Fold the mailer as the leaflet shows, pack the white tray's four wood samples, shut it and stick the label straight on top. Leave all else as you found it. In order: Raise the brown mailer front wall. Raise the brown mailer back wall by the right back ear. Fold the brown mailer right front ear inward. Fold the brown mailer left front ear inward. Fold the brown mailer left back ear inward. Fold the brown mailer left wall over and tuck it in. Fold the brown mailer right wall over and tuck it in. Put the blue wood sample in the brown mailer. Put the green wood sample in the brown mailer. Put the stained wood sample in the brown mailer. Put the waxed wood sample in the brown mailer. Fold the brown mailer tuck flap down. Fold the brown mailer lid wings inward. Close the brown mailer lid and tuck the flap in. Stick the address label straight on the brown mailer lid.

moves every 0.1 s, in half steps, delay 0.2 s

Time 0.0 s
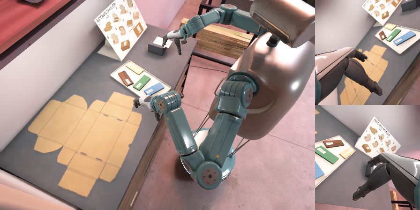C556 R530689473500600500421500562096t515488623i521606624m504606625e604652507 L500689365500600500579500438096t515512623i521394624m504394625e553674296

hold
B501500503
B503501510
B505502520
B507504530
B510505539
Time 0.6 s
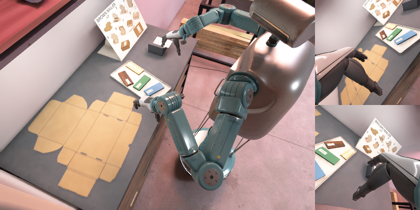C556 R528688472500600500420500560096t515488623i521606624m504606625e602652507 L500689363500600500580500440096t515512623i521394624m504394625e554674295

B513506548
B515506556
B516507562
B517508568
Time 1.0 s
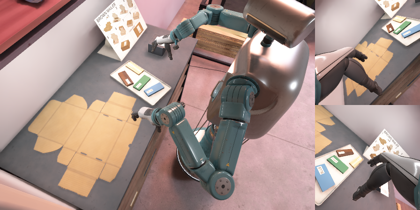C556 R514689459500600500413500549096t515488623i521606624m504606625e585652504 L501689348500600500587500451096t515512623i521394624m504394625e562674288

B518509572
B519510576
B519510578
B520510578
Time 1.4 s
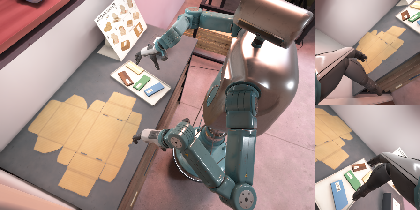C556 R495689435500600500404500530096t515488623i521606624m504606625e556652494 L506689323500600500596500471096t515512623i521394624m504394625e577674278

B520510578
B519510576
B518509573
B517508568
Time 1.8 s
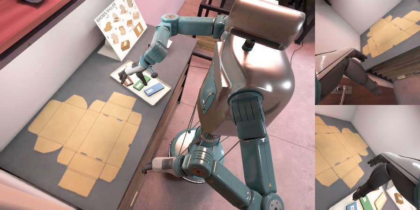C556 R480689403500600500400500506096t515488623i521606624m504606625e524652475 L517689297500600500600500495096t515512623i521394624m504394625e598674271

B516507563
B514507556
B513506549
B511505541
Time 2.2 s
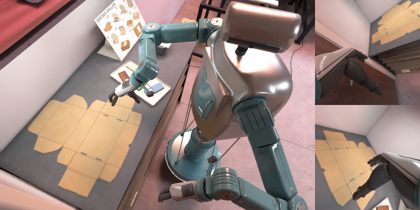C556 R474689374500600500401500485096t515488623i521606624m504606625e502652453 L532689278500600500599500515096t515512623i521394624m504394625e617674269

B508504531
B505502521
B503501512
hold
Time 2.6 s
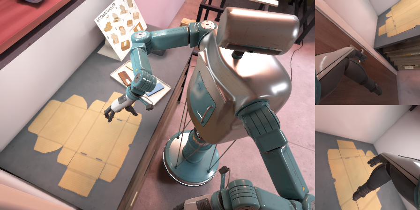C556 R473689357500600500404500474096t515488623i521606624m504606625e490652437 L542689268500600500596500526096t515512623i521394624m504394625e628674269

hold
hold
hold
hold
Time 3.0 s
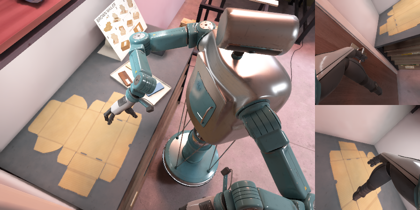C556 R473689355500600500404500472096t515488623i521606624m504606625e489652434 L543689267500600500596500528096t515512623i521394624m504394625e630674269

hold
R500510500e504542493 L500510500e491524504
R500528500e511592484 L500526500e481554509
R498544499e515620477 L498540499e478572510
R498542499e518618474 L498542499e479570508
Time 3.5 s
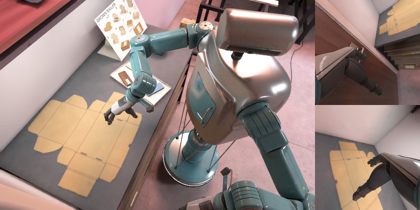C556 R473690355500600500404500472096t515488623i521606624m504606625e489655434 L543690267500600500596500528096t515512623i521394624m504394625e630675270

R500532500e521602471 L500534500e481560507
R502516501e525576470 L502516501e486538506
Re523542479 Le493516504
hold
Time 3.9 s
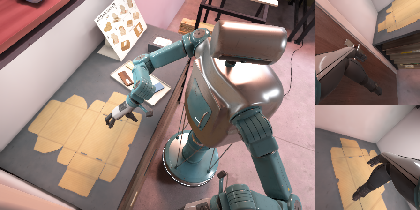C556 R473698355500600500404500472096t515488623i521606624m504606625e493680429 L543698267500600500596500528096t515512623i521394624m504394625e626690272

R500500500
hold
R500502500 L498502499t500499500i500501500m500501500
R490512526496500499500e491500539 L472512511504498499500t500494501i500506501m500507500
R478526562491500495500e490510585 L435528525511496497500t500489501i500511501m500512500
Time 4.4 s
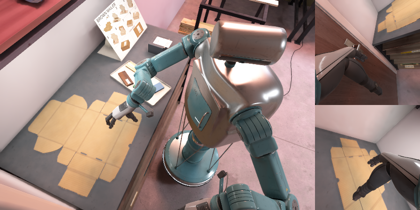C556 R473698355500600500404500472096t515488623i521606624m504606625e495685426 L543698267500600500596500528096t515512623i521394624m504394625e625692273

R467534584486500492500e502524609 L408538536516496496500t500485501i500514501m500512500
R466536588484500491500 L403538539516494496500t500487500i500512500m500512500
R468534589485500494500 L407536540515494500500t500488500i500511500m500512500e424464459
R468534589487500494500 L409532540512492501500t500489500i500511500m500512500e415494478
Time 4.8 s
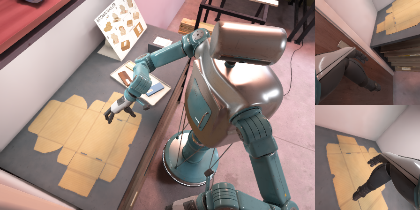C556 R469703366503600494404501472096t515488623i521606624m504606625e495687441 L531703272502600507595496530081t515501624i521406626m504405625e618687266

R466536588488500492500 L407530542510490501500t500494500i500505500m500505500e404528500
R467536586486500492500e545516590 L404526545510490503500t500496500i500504500m500505500e396550520
R467536586486500492500 L405524550509490505500t500496500i500503500m500502500e396558537
R469538587485500494500 L405522550507490504500t500501500i500501500m500501500
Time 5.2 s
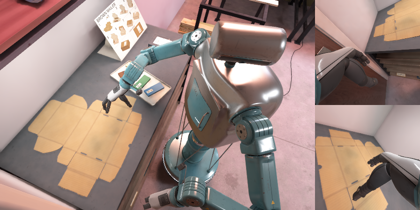C556 R462710384508598484404503472096t515488623i521606624m504606625e501692463 L512711281503599516593492535054t515488624i521419626m504418625e599684260

R466536588485500494500 L405520548505490506500t500498500i500502500m500501500
R468536589487502494500 L406518546504490507500t499500500i500500499
R471542579489502495500 L404518543505488506500t500499500i500500499
R477550564489500495500 L403520541505488506500i500499500
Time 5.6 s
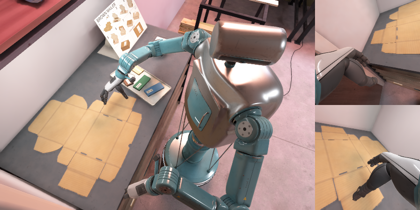C556 R455718402514595473404506471096t515488623i521606624m504606625e511693481 L491715291499598522591492541051t515486624i521421626m504420625e578695269

R484540541493500496500 L402522536507490506500
R493518517 L403524532509492507500
L411534526507494506500
L423546522507494504500
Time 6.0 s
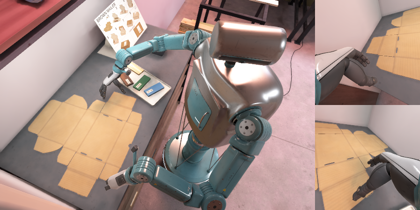C556 R450727416517592466405507471096t515488623i521606624m504606625e517692489 L470720300494597525588493548050t515485624i521420625m504420625e560699280

L451538513505496504500
hold
L499504498
hold
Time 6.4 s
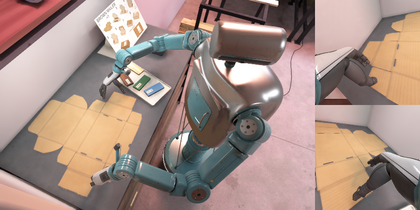C556 R450727416517592466404507471096t515488623i521606624m504606625e517692489 L454727305491595530586492551050t515485624i521420625m504420625e549698290

R500502500
R501514498 L500514500
R501532496 L500532500
R503538497 L499538502
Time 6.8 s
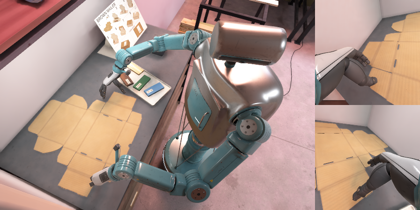C556 R450727416517593466404507471096t515488623i521606624m504606625e517692489 L454728305490595530586493551050t515485624i521420625m504420625e550699290

R501530496 L499530502
R498518491500496500500 L514516502500496500500
R497508482500490500500 L535508502500494500500
R496508476501486498500 L550508500
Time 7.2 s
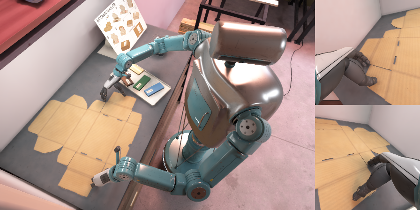C556 R450733415517593466404507471096t515488623i521606624m504606625e519694488 L454734305490595530586493551050t515485624i521420625m504421625e551701291

R495508474501488496500 L554506501502500499500
R495508474501490496500 L556506500503504497500
R495508476499490496500m501502501 L561506499503508497500m499502500e551506469
R494508477499492496500 L563508497503512497500m499503500e556502464
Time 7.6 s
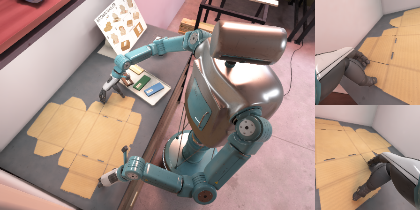C556 R449733412518593467407506465096t515488623i521606624m503605625e516695485 L462734305488595529585494553051t515485624i521420625m504419625e558704288

R495508480501494496500m501503501 L565506498503514497500
R495508480501494496500m500503500 L565506500505518497500
R495508480 L564506502505522497500m500503500
R498508479 L566508502503524497500
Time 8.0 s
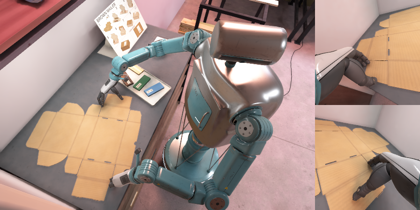C556 R447733407520593468408505460096t515488623i521606624m504606625e514696481 L475734305491595531588494546050t515485624i521420625m504420625e570705282

R500508479 L565508504503526497500m500502501
R500508479 L567506507505528497500
R502508480501500496500 L566506509505532497500
R504508478501502496500 L564502510504534499500
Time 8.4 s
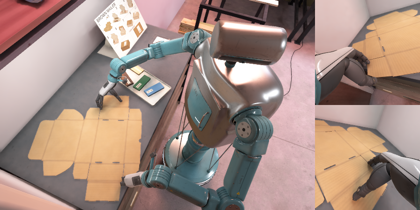C556 R446733404520593468409506459096t515488623i521606624m504607625e512696478 L488734306496594534595493531050t515485624i521420625m504421625e582703275

R504506478501502496500 L561502511502536499500i500501500m500499500
R504506478501504496500m500500501 L552502509502532499500m500499499
R507506477501504496500t500501500i500499500m500498501 L540502507502526499500
R507496483t500506501i500494501m500492500 L531502507502522501500
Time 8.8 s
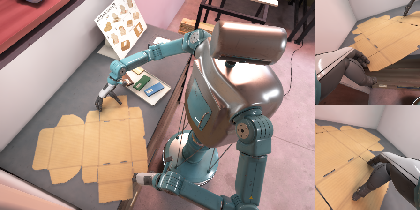C556 R446733400519593468408506461096t515488623i521606624m504608625e511697475 L502735308504593536600493507050t515485624i521420625m504422626e593698269

R505482489t500511501i500489501m500486500 L529500508502520501500t500499500i500502500m500501500
R499470468495496503500t500515501i500486501m500499500 L521490506502514501500t500493500i500507500m500506500
R494470436487492509500t500513500i500488500 L507474504t500488500i500512500m500511500
R496480413485488510500t500512500i500489500 L502468523500504508500t500488500i500512500m500512500
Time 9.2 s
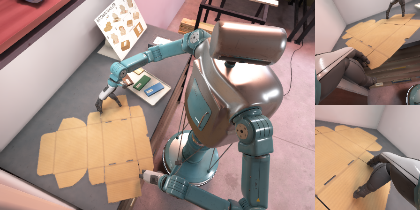C556 R447732396520593468408507463091t515494624i521599625m504601625e510698473 L510735309510593536599493489049t515485624i521421625m504421625e598693265

R503488409484488512500t500512500i500489500m500503500 L502472551500504523500t500499500i500501500m501500500
R513498410483488514500t500513500i500488500 L505478570501504534500t501490497i500507498m500503499
R520506410482488513500t500511500i500488500 L504484574502502538500t500498500i500503500m500503500
R522522417482488512500t500503499i500498499m500496500 L502490573502502536500t500497500
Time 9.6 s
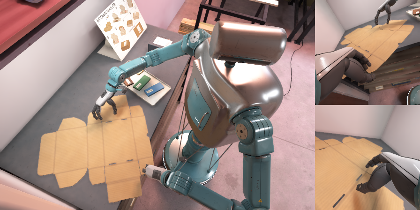C556 R447727380516590460410496456069t515510624i521583626m504605625e507700464 L511729315505593535599501485027t515474625i521432625m504432625e599693265

R520538429484488512500t500497500i500500499m500499500 L502494573500504535500i500499500m500500501
R516542453487492509500t500501500i500498500m500495500 L502500573500504535500t501487497i500508498m500504499
R506532481t500502500m500490500 L502504573500504535500t500501500i500501500m501500500
R501522498m500488500 L502512573500504535500t500495498i500504499m500503499
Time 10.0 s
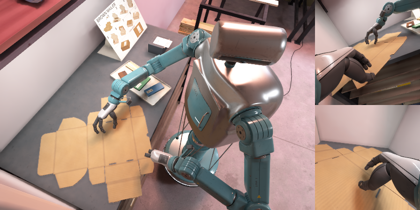C556 R451731362512586450416482449057t515518624i521576625m504604625e510705455 L511727331480591536595527483022t515471624i521435625m504434625e605701273

Rm500488500 L499520568502504536500t499506501i500496501m500500501
Rt497501501m500488500 L499530560502502536500i500497501
R502518499502500501500m500488500 L501542554500502535500
Rm500488500 L502534538499502525500t500502501
